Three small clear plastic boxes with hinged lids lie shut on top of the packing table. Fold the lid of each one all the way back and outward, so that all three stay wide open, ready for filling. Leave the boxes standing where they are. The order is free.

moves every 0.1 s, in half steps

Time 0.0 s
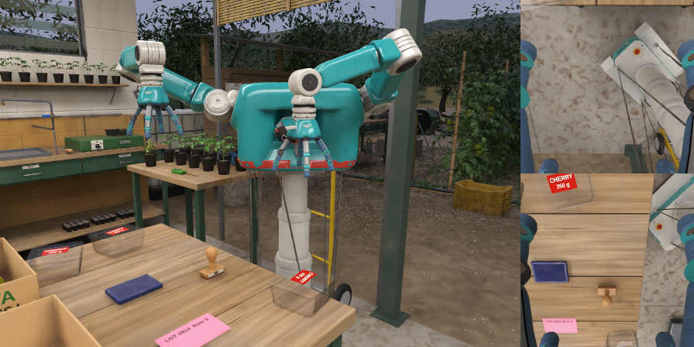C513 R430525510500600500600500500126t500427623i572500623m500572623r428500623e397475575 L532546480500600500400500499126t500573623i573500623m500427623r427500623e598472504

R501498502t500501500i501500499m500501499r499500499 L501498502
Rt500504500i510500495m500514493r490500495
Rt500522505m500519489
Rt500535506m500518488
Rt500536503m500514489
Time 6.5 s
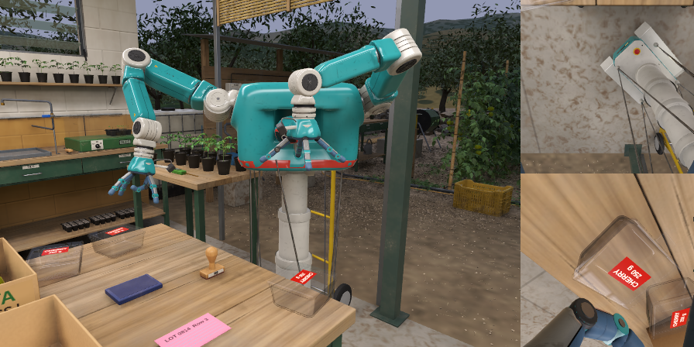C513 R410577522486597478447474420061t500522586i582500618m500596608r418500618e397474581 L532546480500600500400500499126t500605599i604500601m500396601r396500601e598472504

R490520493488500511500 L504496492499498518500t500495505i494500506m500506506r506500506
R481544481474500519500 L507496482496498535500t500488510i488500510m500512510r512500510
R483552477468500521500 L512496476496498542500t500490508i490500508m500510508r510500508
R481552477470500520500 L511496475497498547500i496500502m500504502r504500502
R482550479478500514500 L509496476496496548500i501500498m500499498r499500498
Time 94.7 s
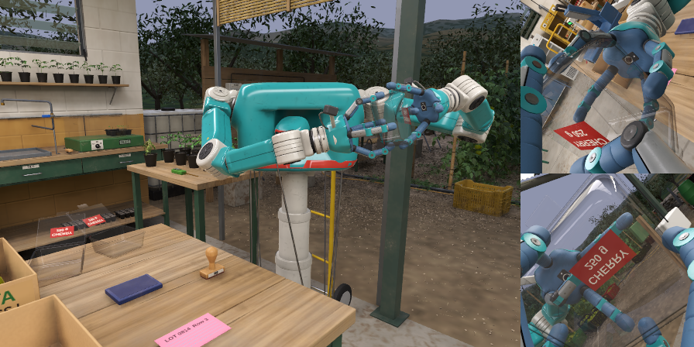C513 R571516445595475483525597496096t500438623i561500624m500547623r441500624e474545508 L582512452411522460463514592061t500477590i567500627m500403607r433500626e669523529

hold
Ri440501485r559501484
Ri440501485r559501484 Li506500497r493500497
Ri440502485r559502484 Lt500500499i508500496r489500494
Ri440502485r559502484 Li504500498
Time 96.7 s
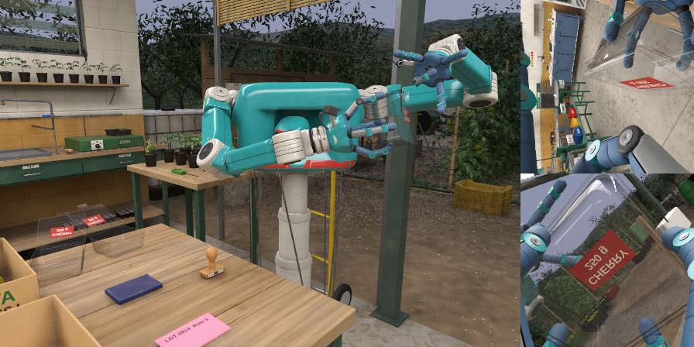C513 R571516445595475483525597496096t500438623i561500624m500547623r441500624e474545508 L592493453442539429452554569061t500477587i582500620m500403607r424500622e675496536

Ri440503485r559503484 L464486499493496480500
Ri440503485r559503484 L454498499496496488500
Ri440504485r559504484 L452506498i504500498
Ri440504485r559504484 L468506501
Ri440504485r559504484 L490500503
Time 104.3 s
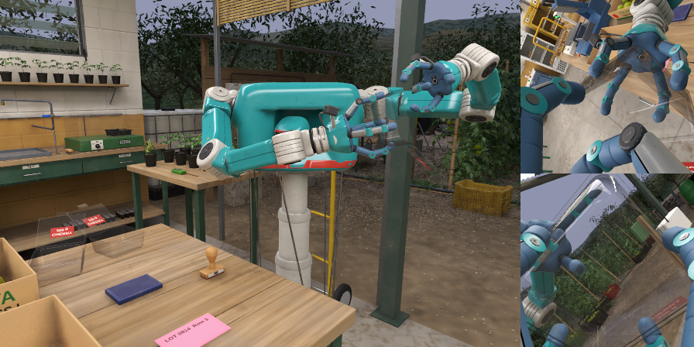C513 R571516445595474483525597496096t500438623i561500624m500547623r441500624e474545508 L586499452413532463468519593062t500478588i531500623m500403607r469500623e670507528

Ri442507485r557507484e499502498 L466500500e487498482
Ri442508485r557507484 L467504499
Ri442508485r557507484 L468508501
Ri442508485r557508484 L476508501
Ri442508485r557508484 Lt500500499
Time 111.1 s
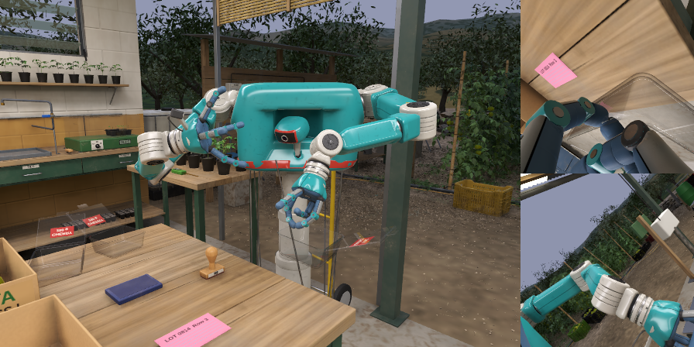C513 R490518459595474483525597496126t500412613i588500613m500588613r412500613e421554534 L526575450463582456551557564061t500478588i508500619m500403607r498500617e611518498

L484568482510498493500
L489562485508498494500
L494556492
L498552497502500499500
L499544498
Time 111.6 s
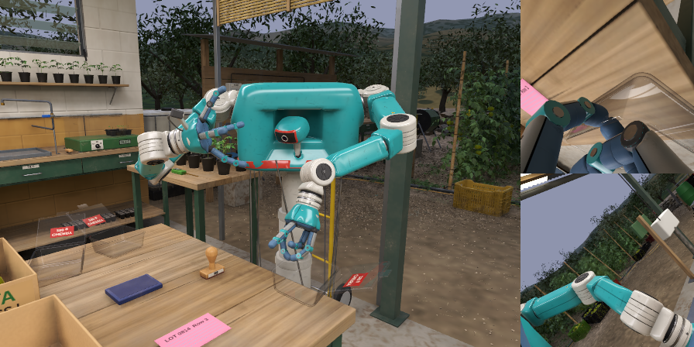C513 R490517459595474483525597496126t500412613i588500613m500588613r412500613e421554534 L523595446468587462554549568061t500478588i508500619m500403607r498500617e600527501

L498534501
L500524503
L500520503
L501516502
L501508502
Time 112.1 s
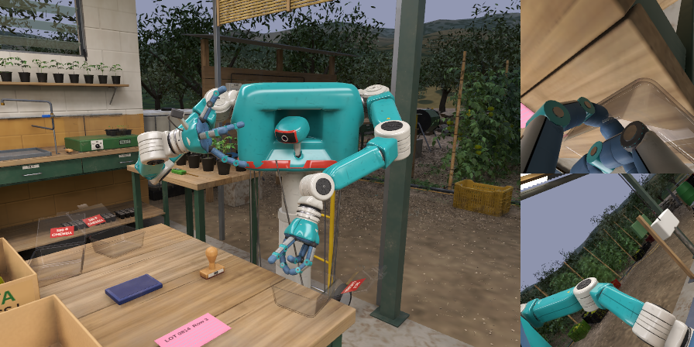C513 R490517459595474483525597496126t500412613i588500613m500588613r412500613e421554534 L523603446468587462554550568062t500478588i508500619m500403607r498500617e597531502

hold
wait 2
Li499500498r494500504
Li509500499r491500500
Li510500500r490500502
Li519500507r481500508
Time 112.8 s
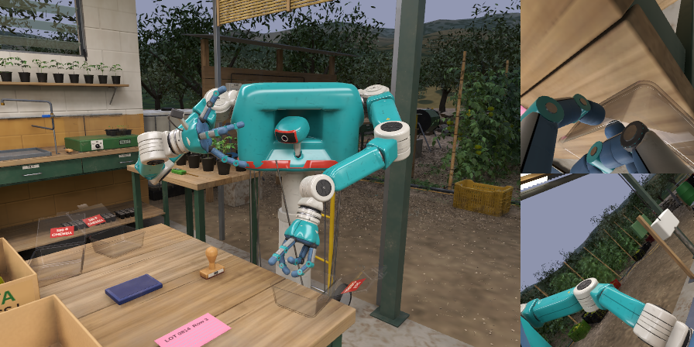C513 R490517459595474483525597496126t500412613i588500613m500588613r412500613e421554534 L523603446468587462554549568062t500478588i514500618m500403607r491500617e597532502

Li519500506r481500507
Li520500505r480500506
Li521500503r479500504
Li521500501r479500502
Li521500500r478500501
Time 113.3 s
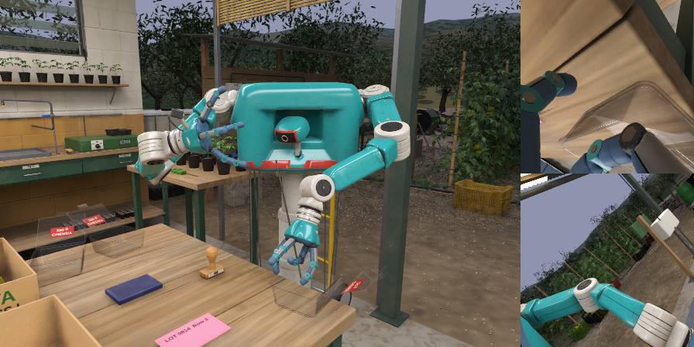C513 R490517459595474483525597496126t500412613i588500613m500588613r412500613e421554534 L523603446468587462554549568062t500478588i543500626m500403607r462500627e597532502

Li521500498r478500499
Lt500500499i517500498r478500497
Li513500498r483500496
L501494502r489500497
L502482506496498498500
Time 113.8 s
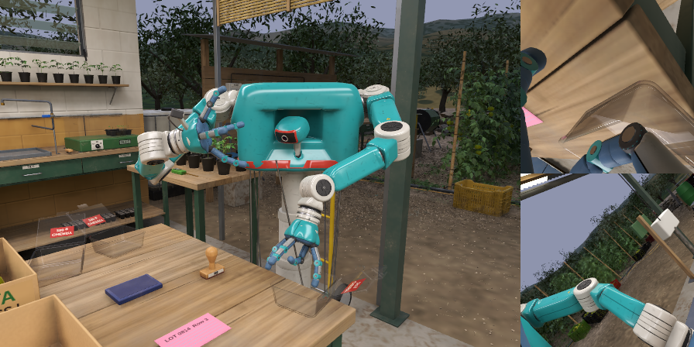C513 R490517459595474483525597496126t500412613i588500613m500588613r412500613e421554534 L523603446468587462554549568061t500478587i567500624m500403607r435500624e597531502

L503466510492494493500t500500501
L502458513493492490500
L503456515493494490500
L503452518491496494500
L505446524490496497500
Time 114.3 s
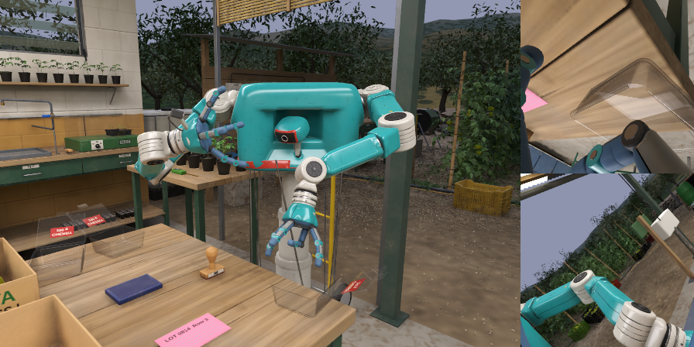C513 R490517459595474483525597496126t500412613i588500613m500588613r412500613e421554534 L524593449476586454554551567061t500478588i568500623m500403607r433500623e600524500

L506438532490498503500e537476493
L507428537488500507500e544474492
L510428540489502508500
L508432538489502508500t500500501
L505456524
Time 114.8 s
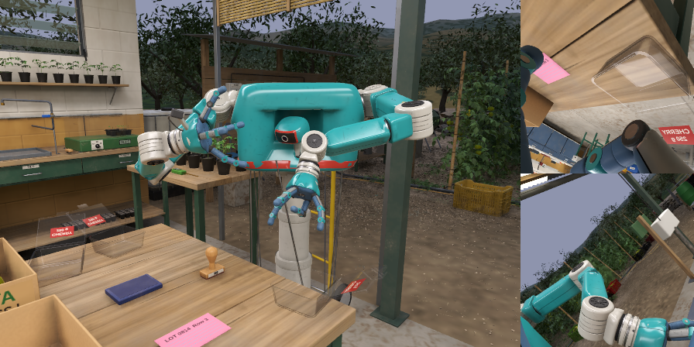C513 R490517459595474483525597496126t500412613i588500613m500588613r412500613e421554534 L525576457472580446552559562061t500478588i568500623m500403607r433500623e610516498

L502484509
hold
hold
hold
hold
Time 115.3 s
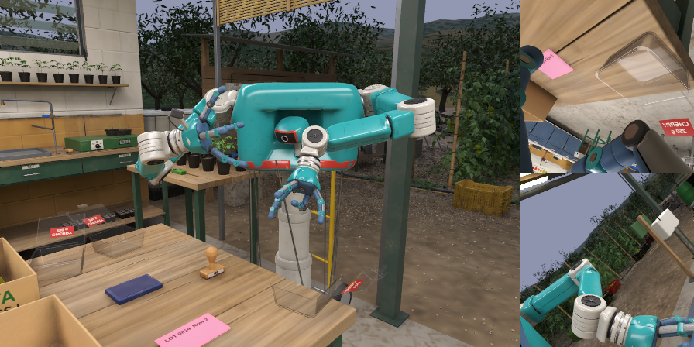C513 R490517459595474483525597496126t500412613i588500613m500588613r412500613e421554534 L526573459471578445551561561061t500478589i568500623m500403607r433500623e611515498

hold
hold
hold
hold
hold
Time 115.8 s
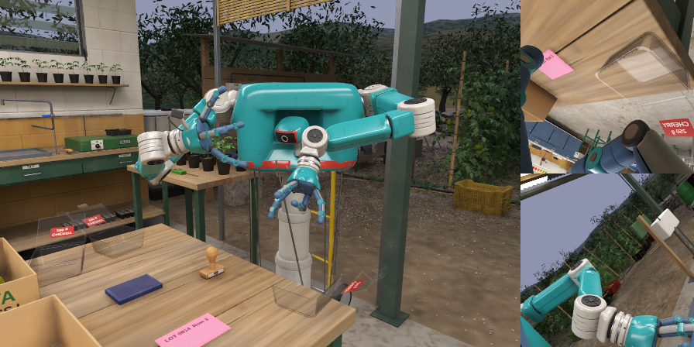C513 R490517459595474483525597496126t500412613i588500613m500588613r412500613e421554534 L526573459471579445551561561061t500478589i568500623m500403607r433500623e611515498

done
